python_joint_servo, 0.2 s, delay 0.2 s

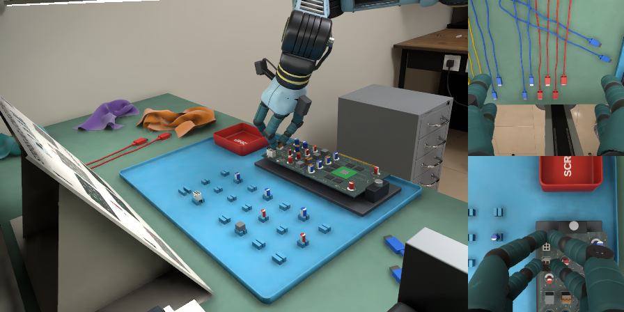R joints 81 69 -90 111 -115 100 40, 440 -393 86, 1 -42 -91, -100 -3 1, 0, tips 19 -5 131, 19 8 131, -19 11 132, -19 -11 132. L joints 96 27 -72 87 -85 111 -29, 489 103 266, 0 0 -100, 0 -100 0, 112, tips 19 66 131, 19 -66 131, -19 -66 131, -19 66 131. Torso joints 655. Base. Camera 890 140 381, -50 -75 -43, -81 58 -9
right.servo_j([1.413, 1.204, -1.563, 1.937, -2.004, 1.748, 0.699])
right.gripper.move(0.000)
right.move_thumb(0.019, -0.005, 0.131)
right.move_index(0.019, 0.008, 0.131)
right.move_middle(-0.019, 0.011, 0.132)
right.move_ring(-0.019, -0.011, 0.132)
left.servo_j([1.678, 0.476, -1.265, 1.511, -1.492, 1.930, -0.507])
left.gripper.move(0.112)
left.move_thumb(0.019, 0.066, 0.131)
left.move_index(0.019, -0.066, 0.131)
left.move_middle(-0.019, -0.066, 0.131)
left.move_ring(-0.019, 0.066, 0.131)
torso.move(0.655)
base.move(0.000, 0.000, 0.000)

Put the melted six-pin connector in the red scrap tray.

right.servo_j([1.407, 1.394, -1.547, 1.882, -2.028, 1.651, 0.471])
right.move_thumb(0.019, -0.003, 0.130)
right.move_index(0.019, 0.005, 0.130)
right.move_middle(-0.019, 0.007, 0.130)
right.move_ring(-0.019, -0.007, 0.130)
